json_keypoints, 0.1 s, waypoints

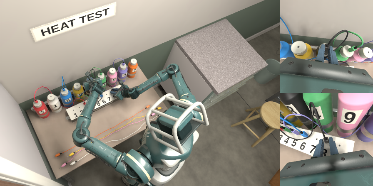R 544 -103 75, 72 18 -67, 24 -97 -1, 19. L 662 6 217, 69 -27 -67, -36 -93 0, 13. Base. Camera 47 435 1545, 21 -41 -89, -71 -69 15
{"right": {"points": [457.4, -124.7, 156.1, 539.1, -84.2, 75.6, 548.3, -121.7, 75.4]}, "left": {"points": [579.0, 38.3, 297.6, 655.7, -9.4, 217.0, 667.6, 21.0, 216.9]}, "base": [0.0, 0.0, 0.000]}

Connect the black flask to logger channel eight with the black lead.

{"right": {"points": [457.3, -124.8, 155.8, 539.2, -85.4, 75.3, 548.0, -121.2, 75.1]}, "left": {"points": [578.1, 38.5, 299.7, 654.5, -12.2, 219.9, 668.5, 23.7, 219.8]}, "base": [0.7, -0.3, 0.001]}
